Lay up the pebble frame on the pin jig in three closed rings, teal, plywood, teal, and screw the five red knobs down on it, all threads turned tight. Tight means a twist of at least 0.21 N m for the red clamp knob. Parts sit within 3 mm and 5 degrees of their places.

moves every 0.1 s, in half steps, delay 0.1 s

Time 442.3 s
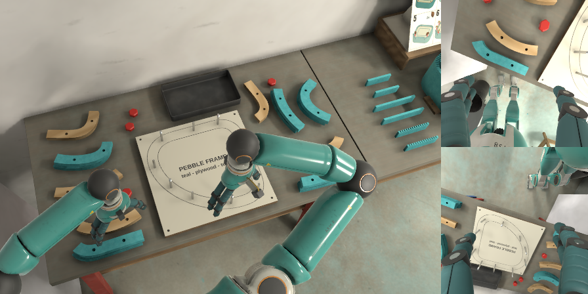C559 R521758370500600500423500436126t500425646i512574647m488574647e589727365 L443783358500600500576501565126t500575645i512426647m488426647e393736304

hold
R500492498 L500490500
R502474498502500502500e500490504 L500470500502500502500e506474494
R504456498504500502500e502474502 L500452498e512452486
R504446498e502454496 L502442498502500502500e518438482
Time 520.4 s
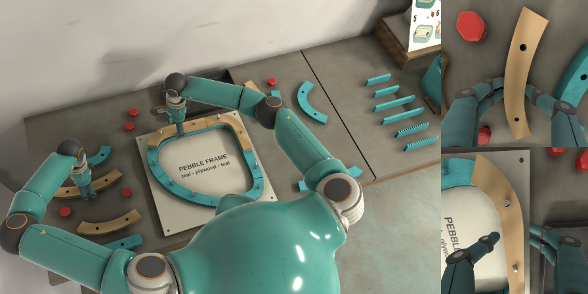C559 R473815455495600500464499593048t500467646i512532647m488532647e547750428 L405825404500600500465500594029t500524645i512477646m488477647e396741335

R466496485500482500500
R468498485502476500500
R470498485502472502500
R476498487502474502500
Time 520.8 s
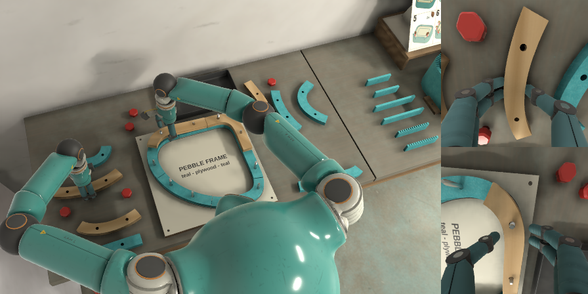C559 R465814451496600498450500587048t500467646i512532647m488532647e537748423 L405825404500600500465500594029t500524645i512477646m488477647e396741335

R482500490502478500500
R486500490502480500500
R488498492500484500500 Li500510498m500512496
R494498498500490500500
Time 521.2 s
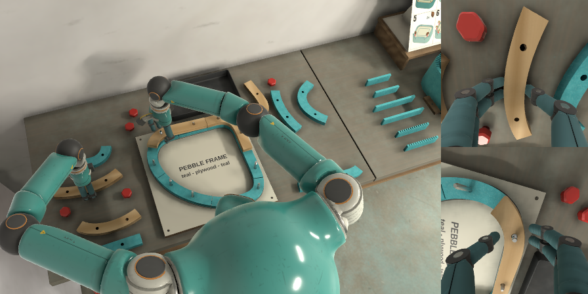C559 R462814449496600498436499577048t500467646i512532647m488532647e533748420 L405825404500600500465500594029t500524645i512477646m488477647e396741335

hold
hold
Rt500503500i500498500m500497500
Rt500505500i500495500m500494500
Rt500505500
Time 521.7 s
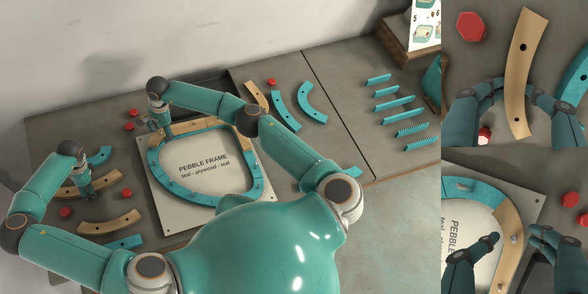C559 R461814449496600498434499575047t500467646i512531647m488531647e532748419 L405825404500600500465500594029t500524645i512478647m488478646e396741335

Rt500505500i500495500m500494500
Rt500505500i500495500m500494500
Rt500505500i500495500m500494500
Rt500505500i500495500m500494500
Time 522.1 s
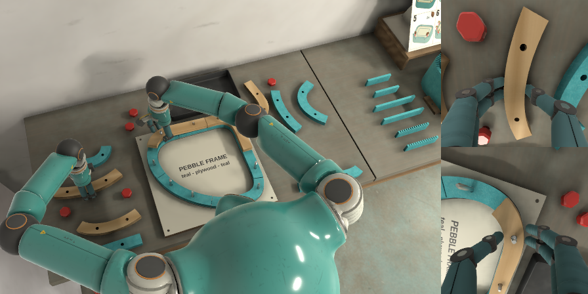C559 R461814449496600498434499575034t500474646i512526647m488524647e532748419 L405825404500600500465500594029t500524645i512478647m488478646e396741335

Rt500505500i500495500m500494500
Rt500505500i500495500m500494500
Rt500505500i500495500m500499499
Rt500505500i500495500
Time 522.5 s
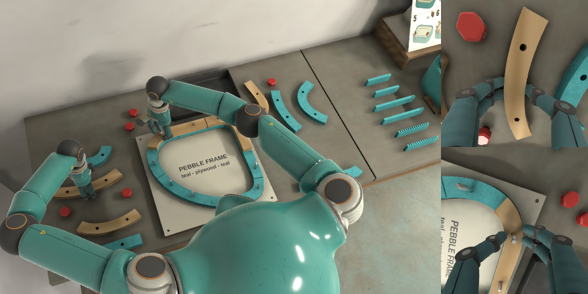C559 R461814449496600498434499575023t500479646i512520647m488519647e532748419 L405825404500600500465500594029t500524645i512478647m488478646e396741335

R500502498t500505500i500495500
Rt500505500i500499500
Rt500505500
Rt500506498i500494498m500496499
Rt500513494i500488496m500490497
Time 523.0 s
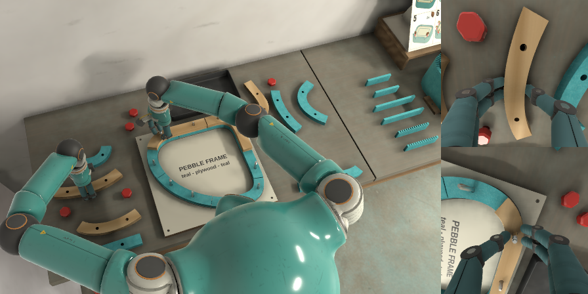C559 R461814448496600498434499575016t500485646i512518647m488518646e532748419 L405825404500600500465500594029t500524645i512478647m488478646e397741335

Rt500519490i500482493m500485495
R498504500
R498508500502500496500
R498512500502500494500
R498514500502500492500
R500518500
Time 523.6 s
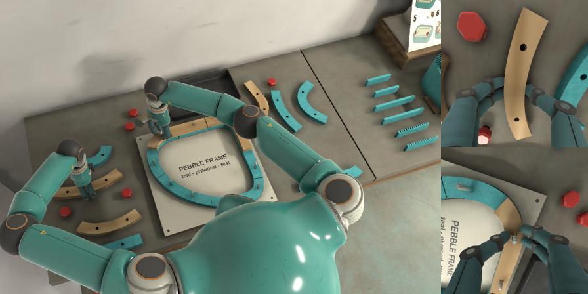C559 R461814448498600499434499575016t500484646i512517647m488517646e530747418 L405825404500600500465500594029t500524645i512478647m488478646e397741335

R500520500
R502522500
R502526500
hold
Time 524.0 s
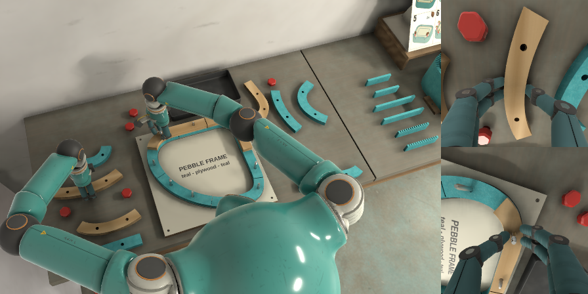C559 R461814449499600500434500575016t500484646i512517647m488517646e528747416 L405825403500600500465500594029t500524645i512478647m488478646e397741335

R500502500 L498502502
hold
hold
hold
hold
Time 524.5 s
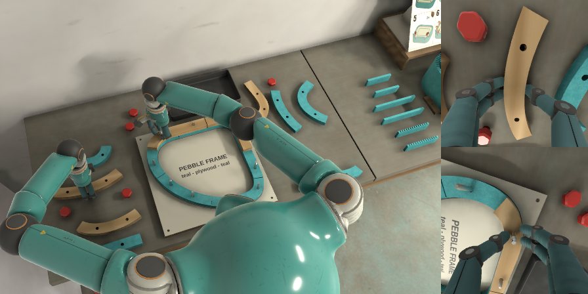C559 R461814448500600500434500575016t500484646i512517647m488517646e528747416 L405825403500600499465500594029t500524645i512478647m488478646e396741335

hold
R502502498t500519491i500485494m500488495 L500476502
Rt500508496i500494497m500496498 L504446500
Rt500494499i500506499m500506499 L522420499500506500500
R500496500t500486500i500512500m500512500 L548410495500512500500
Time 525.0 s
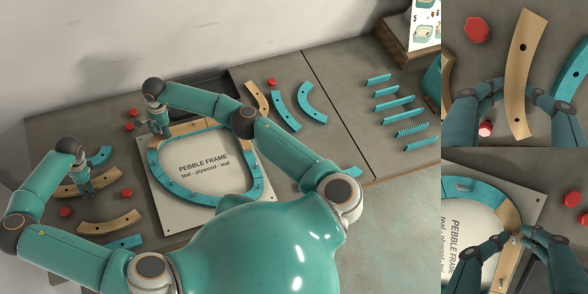C559 R461814448500600500434500575016t500484645i512517647m488517646e529747417 L406820404500600500465500593029t500524645i512478647m488478646e396739334

R502476500t500484501i500513501m500513501 L578422492500516500500
R510458506502504500500t500490501i500508501m500508501 L598444489498516500500
R543462523500524500500t500497500 L612464487498514498500
R579472542500544500500 L618478485498514498500e515488534
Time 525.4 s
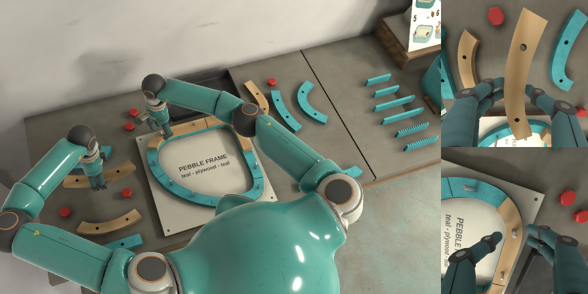C559 R461810449500600500435500576040t500471645i512528647m488528646e530744419 L418804402500600500473500596029t500524645i512478647m488478646e396731334

R599484553500556500500 L620488485500516500500
R603488555498558500500 L622492485500516500500
R603496553498560500500 L622498485498514498500
R603498553500560500500 L620500485498514498500
